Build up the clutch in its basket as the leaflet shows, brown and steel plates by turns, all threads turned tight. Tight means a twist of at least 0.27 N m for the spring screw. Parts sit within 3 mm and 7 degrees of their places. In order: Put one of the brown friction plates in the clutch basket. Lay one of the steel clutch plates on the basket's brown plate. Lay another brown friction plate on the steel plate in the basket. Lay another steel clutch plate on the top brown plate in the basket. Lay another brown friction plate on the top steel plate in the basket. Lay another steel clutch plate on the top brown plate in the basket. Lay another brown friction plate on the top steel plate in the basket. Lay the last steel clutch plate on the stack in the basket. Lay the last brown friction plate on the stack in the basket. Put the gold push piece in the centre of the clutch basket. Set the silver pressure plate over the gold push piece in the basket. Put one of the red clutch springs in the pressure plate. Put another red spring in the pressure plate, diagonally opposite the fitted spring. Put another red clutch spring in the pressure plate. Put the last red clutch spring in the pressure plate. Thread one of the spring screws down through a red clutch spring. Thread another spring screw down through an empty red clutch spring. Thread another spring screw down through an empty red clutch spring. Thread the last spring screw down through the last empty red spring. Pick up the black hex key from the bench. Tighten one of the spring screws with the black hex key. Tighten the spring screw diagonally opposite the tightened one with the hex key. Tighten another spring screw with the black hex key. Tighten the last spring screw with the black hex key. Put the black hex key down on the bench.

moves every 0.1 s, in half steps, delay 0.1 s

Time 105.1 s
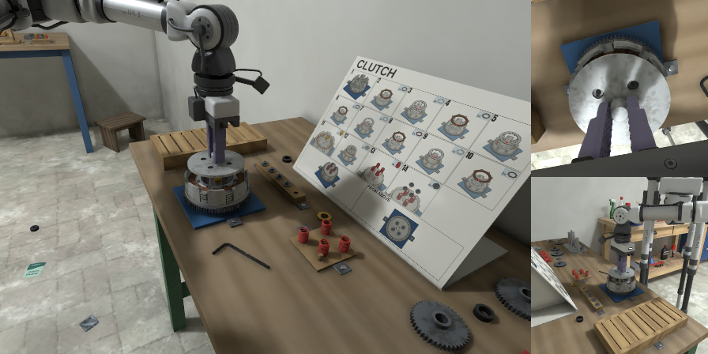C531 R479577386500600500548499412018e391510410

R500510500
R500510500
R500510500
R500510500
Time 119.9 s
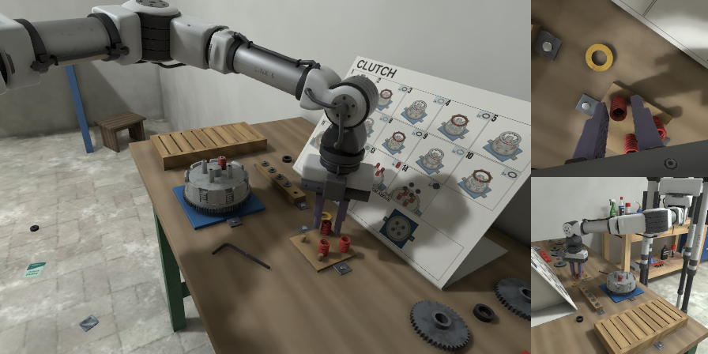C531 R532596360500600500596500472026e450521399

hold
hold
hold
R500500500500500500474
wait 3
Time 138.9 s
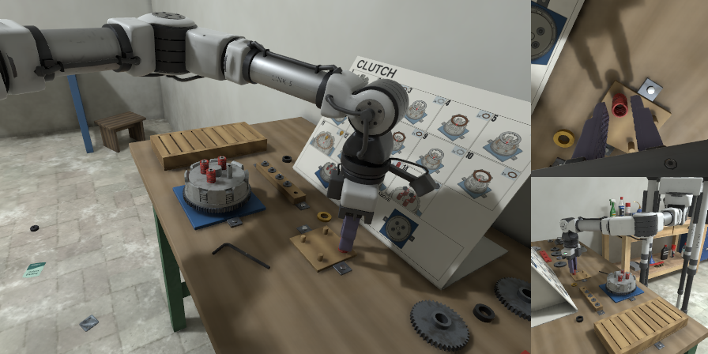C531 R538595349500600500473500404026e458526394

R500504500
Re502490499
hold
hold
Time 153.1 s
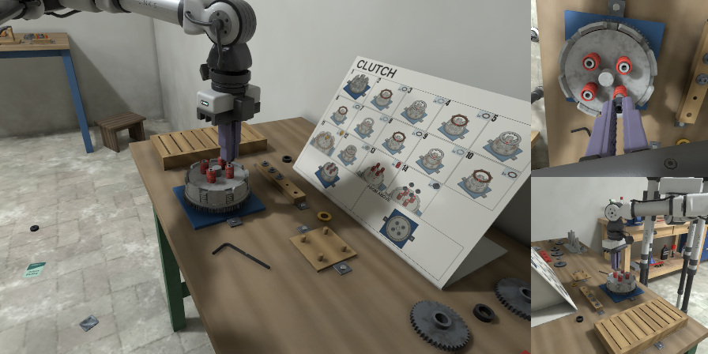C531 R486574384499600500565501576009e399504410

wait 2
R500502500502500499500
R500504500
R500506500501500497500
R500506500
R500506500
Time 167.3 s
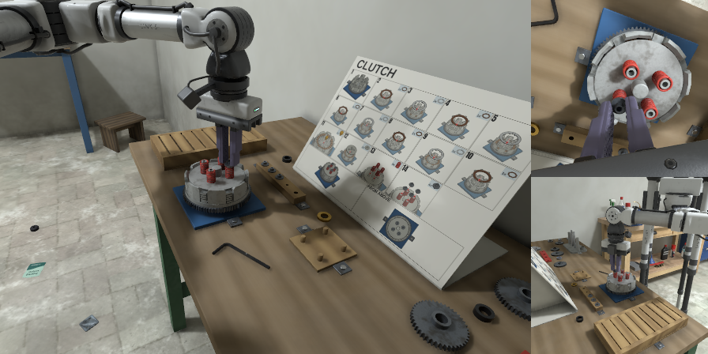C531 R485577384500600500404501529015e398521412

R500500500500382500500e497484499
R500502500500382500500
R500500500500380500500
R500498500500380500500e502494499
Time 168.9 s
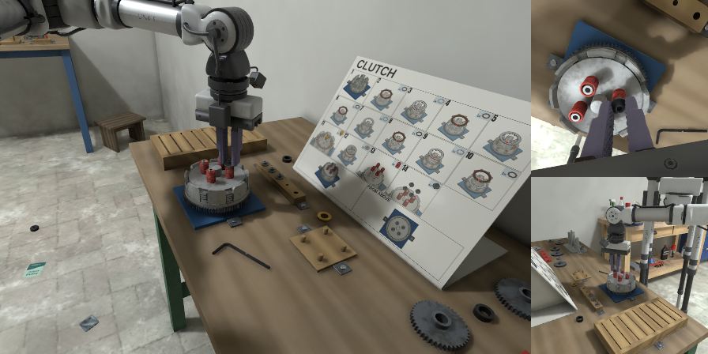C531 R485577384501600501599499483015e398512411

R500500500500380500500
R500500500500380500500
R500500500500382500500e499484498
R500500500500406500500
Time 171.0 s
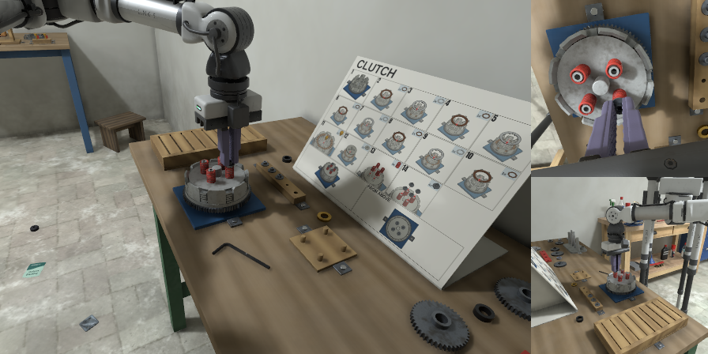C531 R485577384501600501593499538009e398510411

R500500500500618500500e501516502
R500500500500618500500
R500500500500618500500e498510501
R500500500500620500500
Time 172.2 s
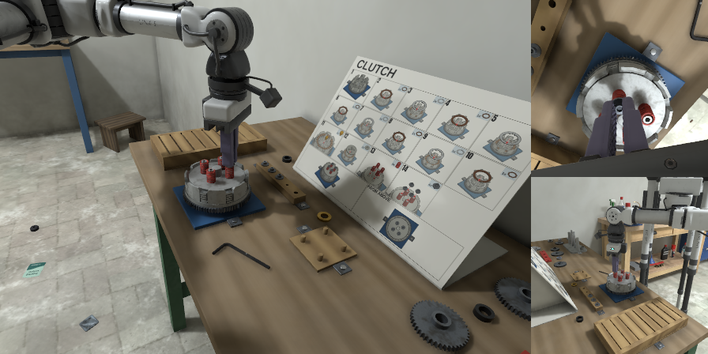C531 R486577384501600500452500412009e398518412

R498500501500618500500e500504500
R498500501502618499500
R498500501502618499500e500504500
R499500503500620500500
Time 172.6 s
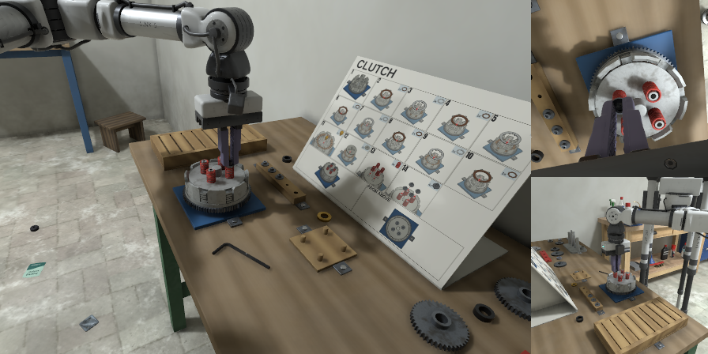C531 R486577384501600500403501474009e398520412

R499500503501620502500e503504501
R499500503502618499500
R499500503502618499500e500504500
R499500503500618500500
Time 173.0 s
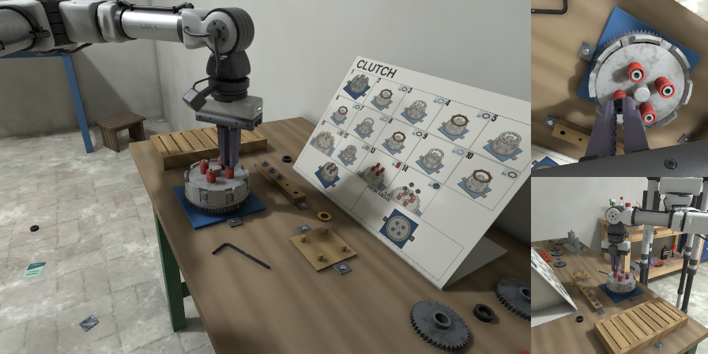C531 R485577384501600500415501553009e398521412

R501500502500620500500e500500500
R501500502502620499500
R501500502502618499500e498504501
R501500502500610500500
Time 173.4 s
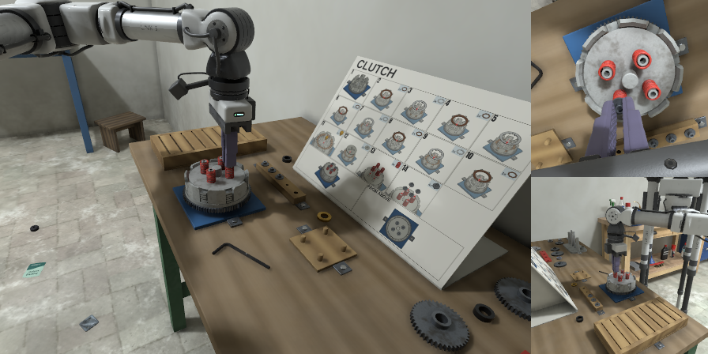C531 R485577384501600500481500598009e398522412

R501500502500574500500
hold
hold
hold
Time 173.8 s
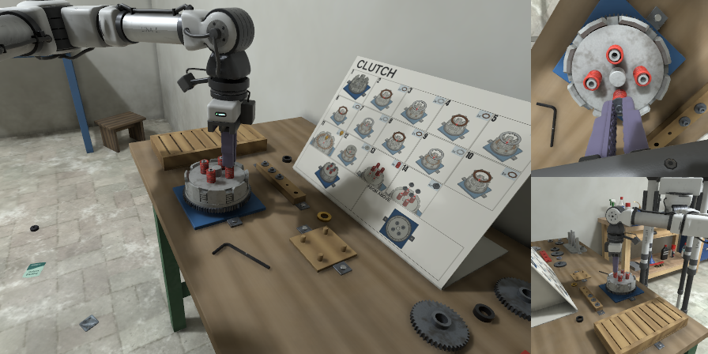C531 R485577384500600500514500599009e399523412

R500500500500500500510
R500500500500500500506
hold
hold
hold
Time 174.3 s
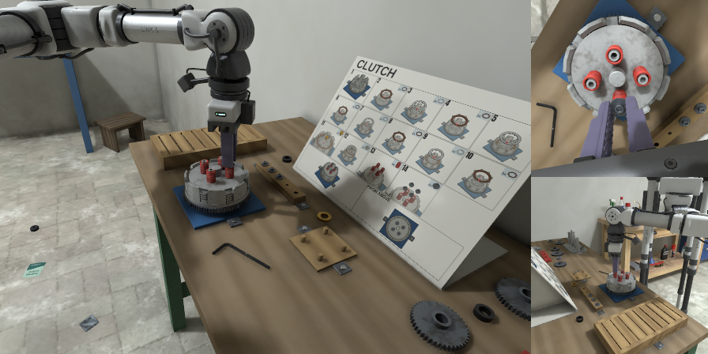C531 R485577384500600500514500599015e399523412

hold
R500500500500474500500e502490499
R500500500500432500500
R500500500500396500500
R500500500500384500500e502492499
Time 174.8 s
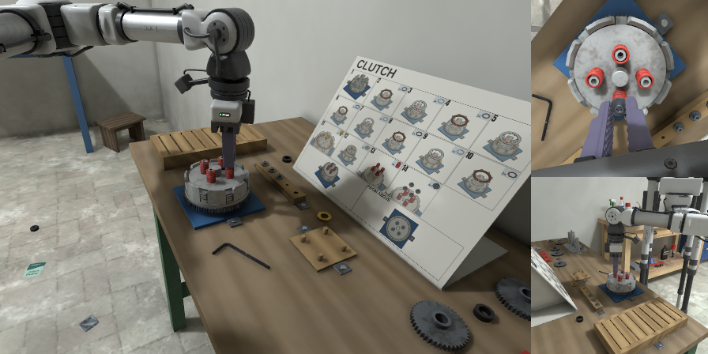C531 R485577384500600500485500599015e398522412

R500500500500382500500
R500498500500382500500
R500500500500380500500e502496499
R500500500500380500500
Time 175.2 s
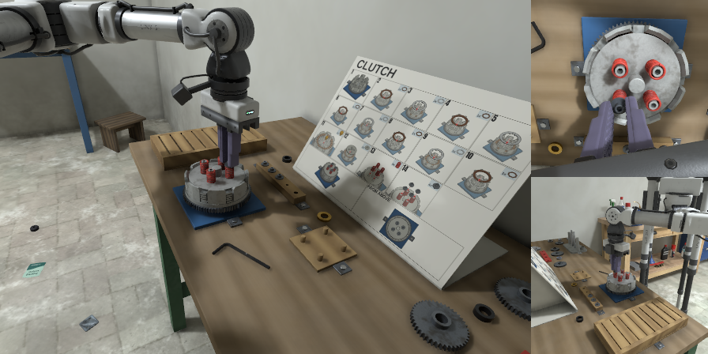C531 R485577384501600500418501557015e398521412

R500500500500380500500e497488499
R500500500500382500500
R501500502501382502500
R500500500500382500500e502490499
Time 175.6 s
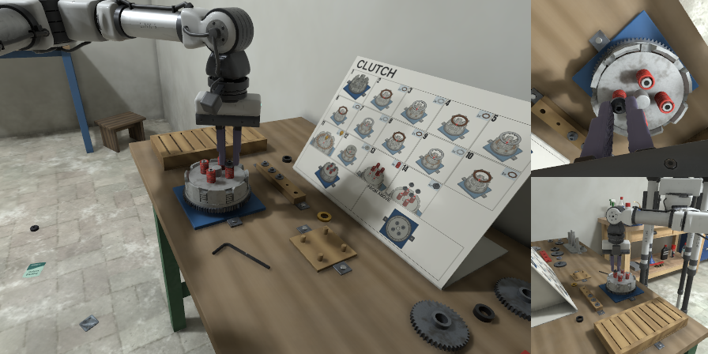C531 R485577384501600500402501479015e398520412

R500500500500380500500
R500500500500380500500e496486500
R500500500500382500500
R500500500500382500500
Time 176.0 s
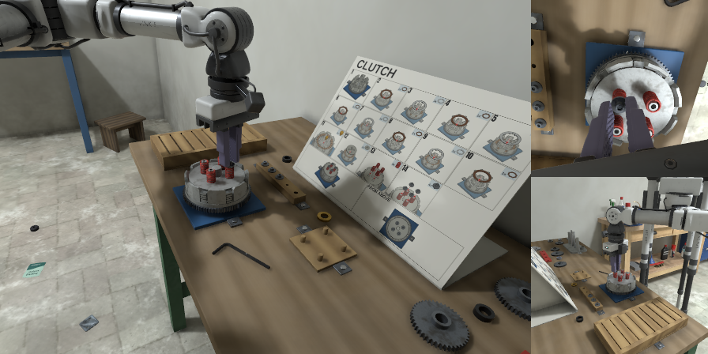C531 R486577384501600500449501414015e398517412

R500500500500382500500e497488499
R500500500500380500500
R500500500500380500500
R500500500500382500500e502488499
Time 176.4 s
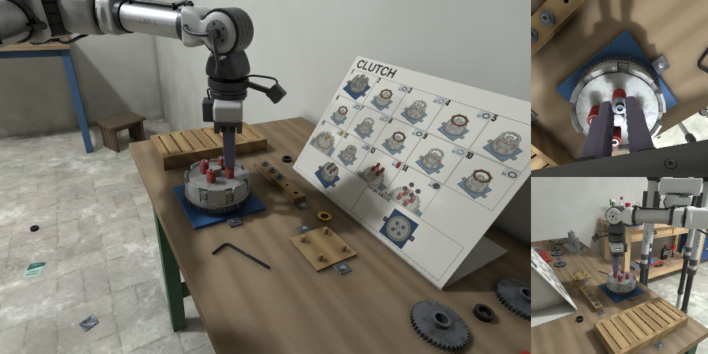C531 R485577384501600500528500404015e398516412

R500500500500382500500
R500500500500382500500e497482499
R500500500500380500500
R500500500500380500500
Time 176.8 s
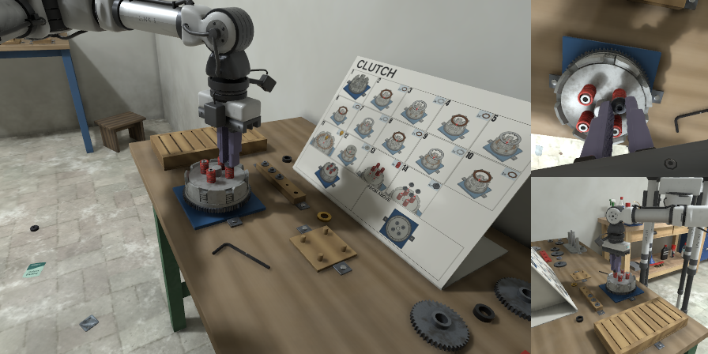C531 R485577384501600501589500455015e398513411

R500500500500380500500e497486499
R500500500499382498500
R500498500500382500500e501480497
R500500500500382500500
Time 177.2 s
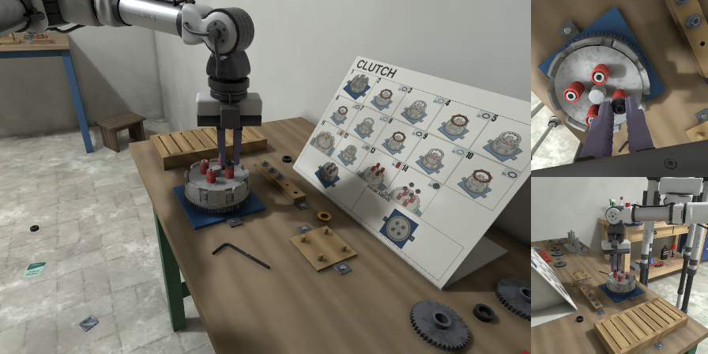C531 R485577384501600501594499534015e398510411

R500500500500406500500
R500500500500448500500
hold
hold
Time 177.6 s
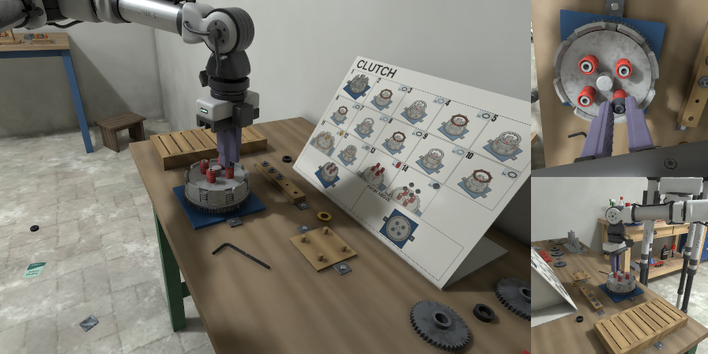C531 R485577384500600501563499577015e399509411

hold
R500500500500502500485
hold
hold
hold
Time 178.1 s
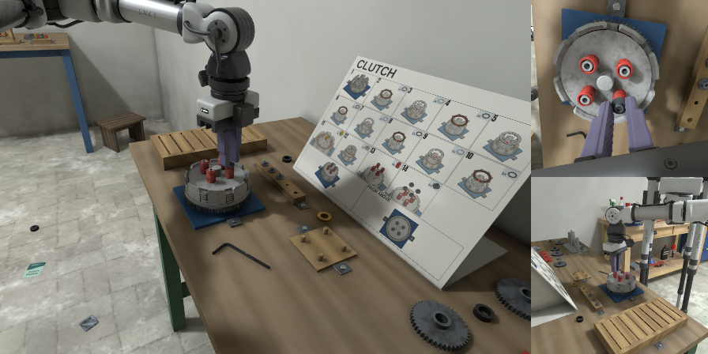C531 R485577384500600501564499577015e399509411

hold
hold
R500500500500524500500e496496500
R500500500500568500500
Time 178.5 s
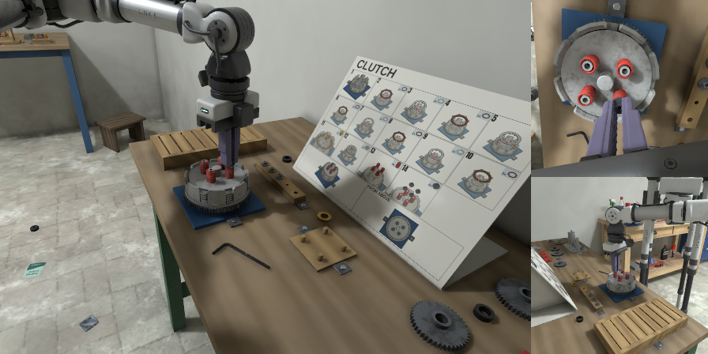C531 R485577384500600501564499577008e399508411

R500500500500602500500e495512503
R500500500500616500500
R500500500500618500500e495512503
R500502500500620500500
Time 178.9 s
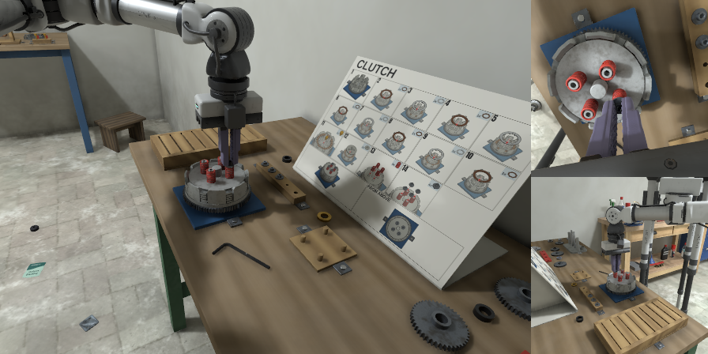C531 R485577384501600501598499519008e398511411

R500502500500620500500e496510502
R500502500500620500500
R500502500500618500500
R500502500500618500500e503516501
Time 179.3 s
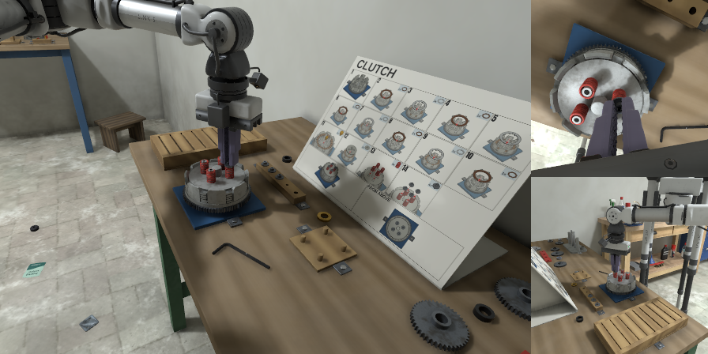C531 R486577384501600501580499440008e398515412

R500502500500618500500
R500502500500620500500e498506501
R498502501500620500500
R498502501500620500500
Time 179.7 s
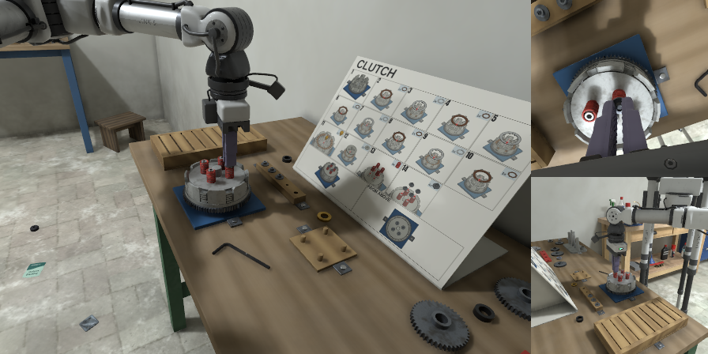C531 R486577384501600500512500401008e398516412

R498502501501618502500e501512502
R498502501501618502500
R498502501500618500500e500502500
R498502501500620500500
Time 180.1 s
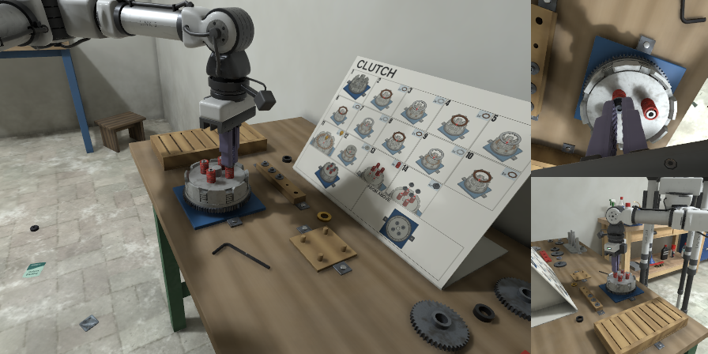C531 R486577384501600500436500424008e398519412

R498502501500620500500e500504500
R498502501500620500500
R498502501500618500500e498508501
R499502503502618499500
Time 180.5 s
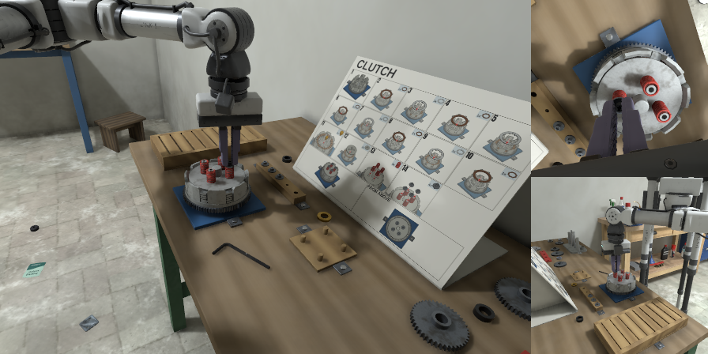C531 R486577384501600499400501495008e398520412

R499502503502620499500e500506500
R499502503500620500500
R499502503500618500500e500504500
R501502502500618500500
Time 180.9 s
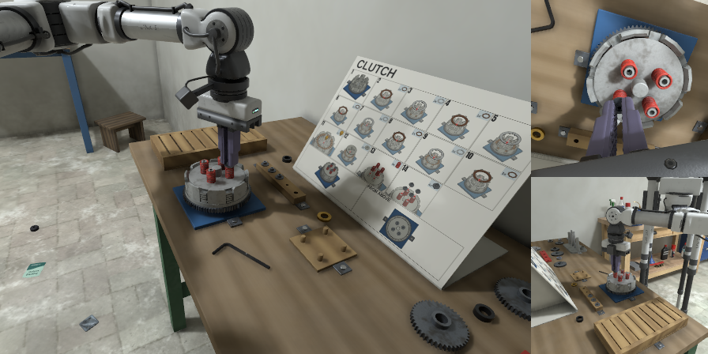C531 R485577384501600500428501570008e398522412

R501502502502620499500e500500500
R501502502500620500500
R501502502500594500500
R500502500500550500500
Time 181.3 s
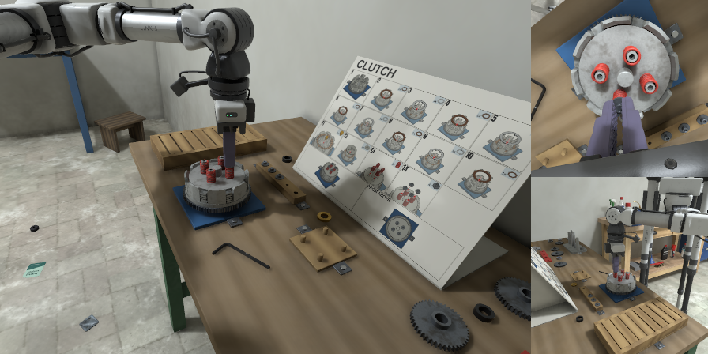C531 R485577384500600500502500600008e399523412

hold
hold
R500502500500500500500
hold
R500502500500500500510
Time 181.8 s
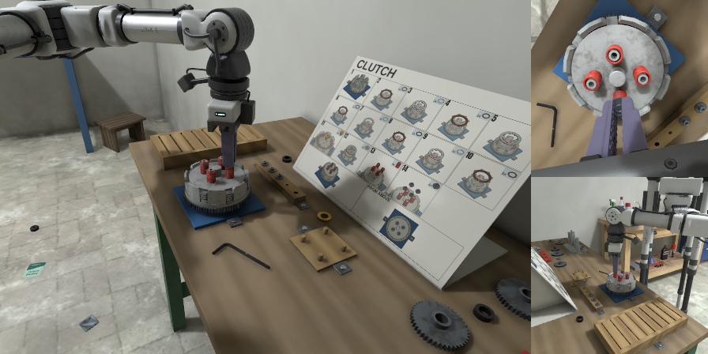C531 R485577384501600500515500599008e398523412

hold
hold
hold
R500500500500492500500
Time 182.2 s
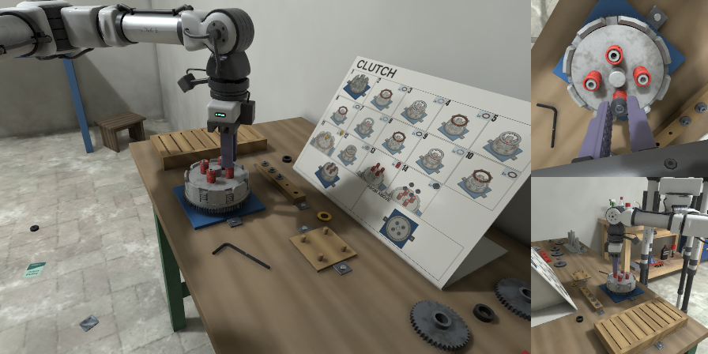C531 R485577384500600500515500599018e398523412

R500496500500454500500e502486499
R500496500500414500500
R500496500500390500500
R500496500500384500500e502494499
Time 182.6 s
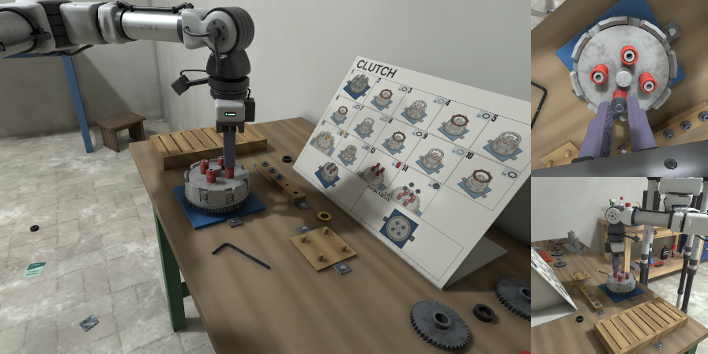C531 R485577384501600500467500594018e398522412

R500494500500384500500
R500496500500384500500e497486499
R500496500500384500500
R501496502500384500500
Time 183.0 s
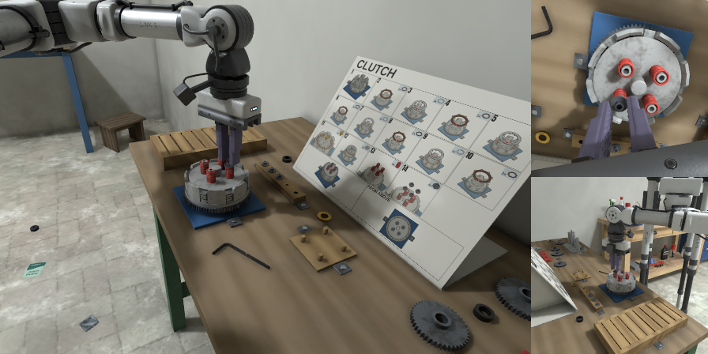C531 R485576384501600500409501542018e398520412

R500494500500384500500e502490499
R500496500500384500500
R500496500500384500500e497482499
R500498500500384500500
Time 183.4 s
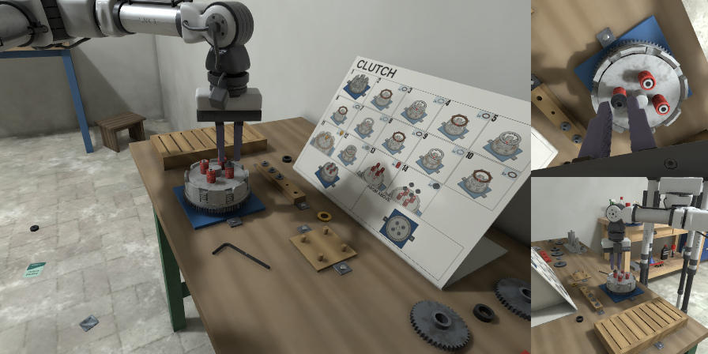C531 R485575384501600500407501465018e398518412

R500496500500384500500
R500496500500384500500e499484498
R500496500500382500500
R500496500498382501500e499480498
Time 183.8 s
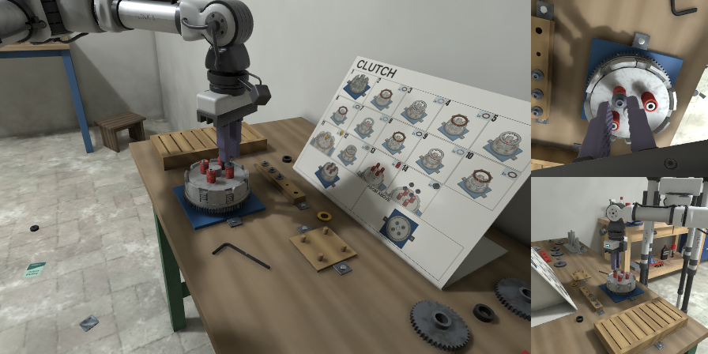C531 R485574384501600500461501408018e398515412

R500494500498384501500
R500496500500384500500
R500496500500384500500e503482496
R500496500500384500500
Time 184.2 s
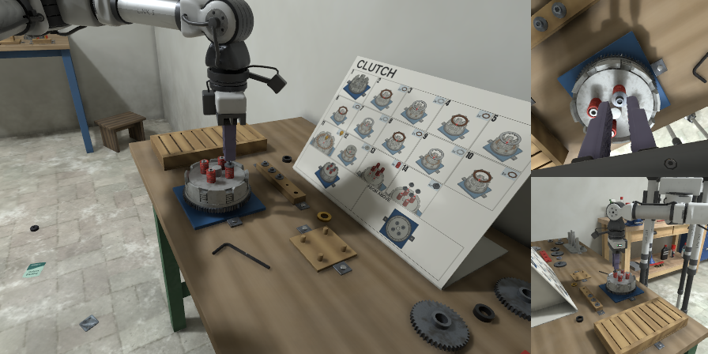C531 R485573384501600500539500408018e398512411

R501494502500384500500e498476496
R502494499500390500500
R506490504500424500500
R512488510500460500500
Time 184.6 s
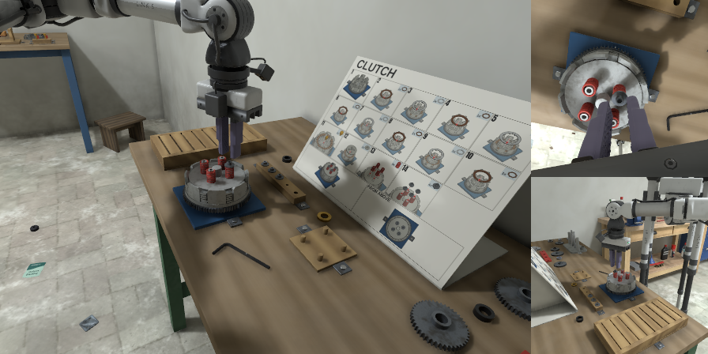C531 R486572384501600501589500455018e398508411

R526492520500474500500
R537500528500470500500e527492500
R543512532500464500500
R544522534500464500500
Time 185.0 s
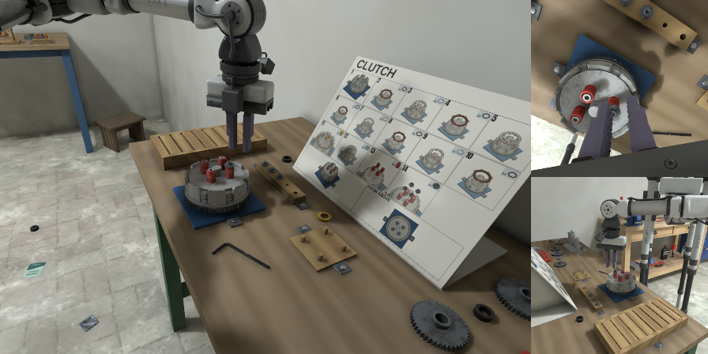C531 R492572389501600501597500475018e403507411

R547528535500464500500
R547532535500462500500
R545536536500462500500
R544542534500462500500
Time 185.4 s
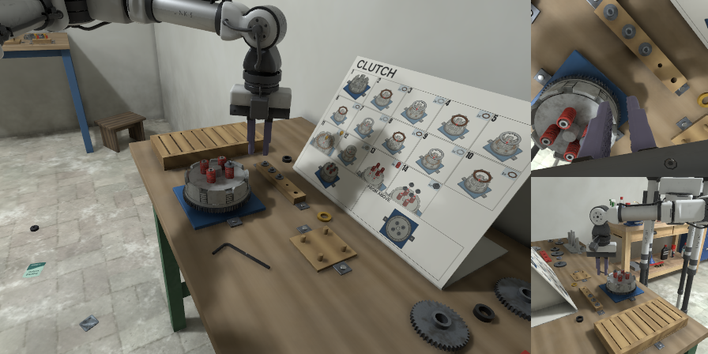C531 R501578396500600500600500501018e412511411

R545548536500464500500e539522498
R544552534502464499500e543522496
R537548528502470499500
R526538520500478500500
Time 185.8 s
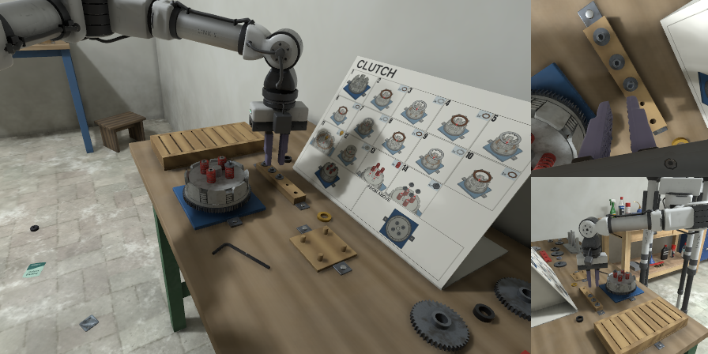C531 R510588402500600500597500525018e420515410

R514522511500488500500
hold
hold
hold
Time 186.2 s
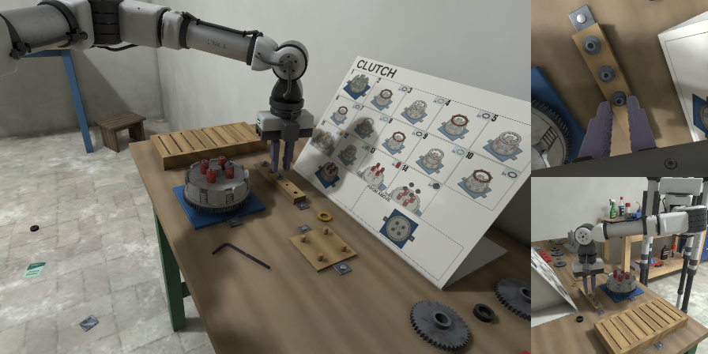C531 R512591404500600500595500530018e422517410

hold
R500508500
R500516500
R500522500
R500520500
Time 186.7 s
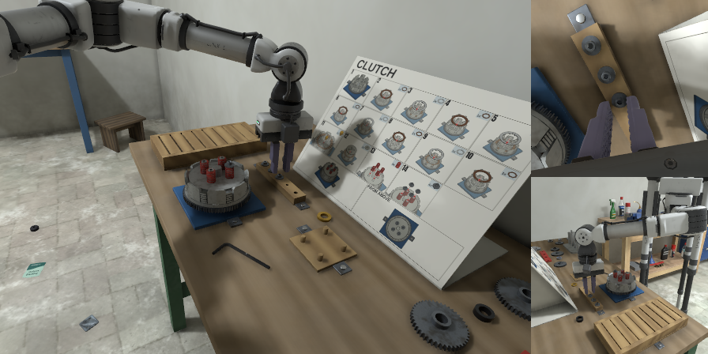C531 R512593404500600500596500530018e422519410

hold
hold
hold
R500500500499500498482
hold
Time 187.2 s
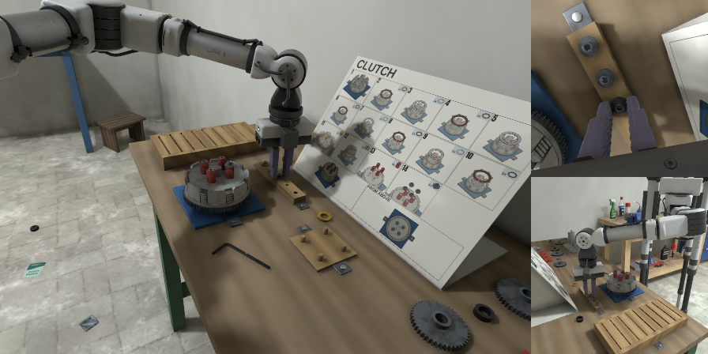C531 R512595404500600500596500530018e422520410

hold
R500500500
hold
hold
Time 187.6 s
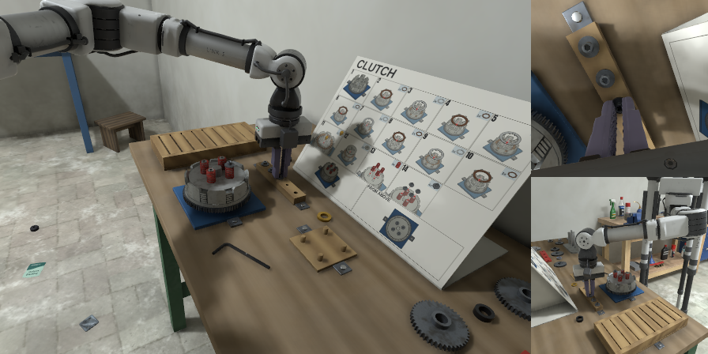C531 R512595404500600500596500530009e422520410

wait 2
R500498500
R500488500
R497474499
R488450495500492500500e487466500
R475430490500484500500e471454501
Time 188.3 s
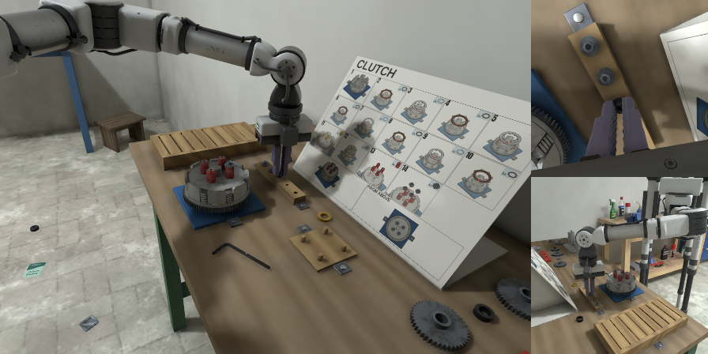C531 R511591404500600500595500530009e420517410

R458422483500474500500e458448501
R444430479501468502500e446452500
R436442476501462502500e441456498
R434454475500460500500e440462497
